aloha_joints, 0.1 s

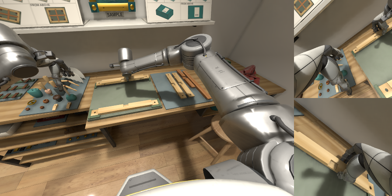R joints 93 32 -96 84 60 -61 85, 783 -14 60, 0 -2 -100, 100 -1 0, 34, tips 14 25 134, 25 75 135, 6 75 135, -12 75 131. L joints 54 65 -30 127 61 -97 61, 614 279 200, 0 0 -100, -100 0 0, 104, tips 9 10 133, 25 -112 135, 6 -113 135, -11 -113 131. Torso joints 573. Base. Head -13 46. Camera 135 -17 493, 67 -16 -72, -23 -97 0
[0.948, 1.128, -0.519, 2.215, 1.066, -1.697, 1.059, 1.00, 0.009, 0.010, 0.133, 0.025, -0.112, 0.135, 0.006, -0.113, 0.135, -0.011, -0.113, 0.131, 1.626, 0.564, -1.677, 1.468, 1.045, -1.066, 1.479, 0.32, 0.014, 0.025, 0.134, 0.025, 0.075, 0.135, 0.006, 0.075, 0.135, -0.012, 0.075, 0.131, 0.573, 0.000, 0.000, 0.000, -0.230, 0.800]

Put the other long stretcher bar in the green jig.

[0.949, 1.128, -0.520, 2.216, 1.065, -1.697, 1.060, 1.00, 0.009, 0.010, 0.133, 0.025, -0.112, 0.135, 0.006, -0.113, 0.135, -0.011, -0.113, 0.131, 1.616, 0.575, -1.674, 1.474, 1.036, -1.044, 1.467, 0.18, 0.017, 0.069, 0.116, 0.022, 0.049, 0.126, 0.006, 0.062, 0.131, -0.011, 0.067, 0.129, 0.573, 0.000, 0.000, 0.000, -0.231, 0.800]
